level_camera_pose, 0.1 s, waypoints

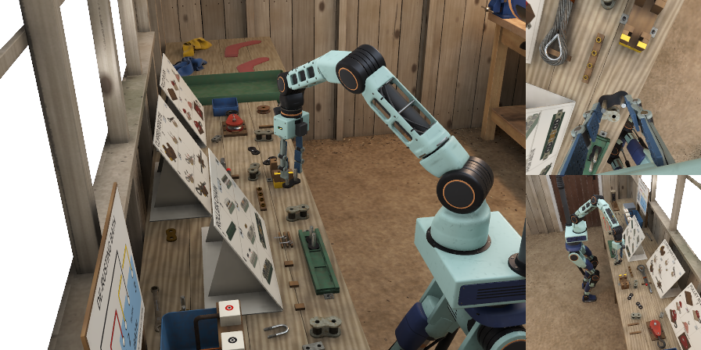R 58 871 1710, -2 100 0, 72 1 69, 48. Base. Camera 1007, -2 46 89, 100 3 0
R515718678498600500572501569048 B500500500

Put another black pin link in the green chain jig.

R519717650499600500552500586040
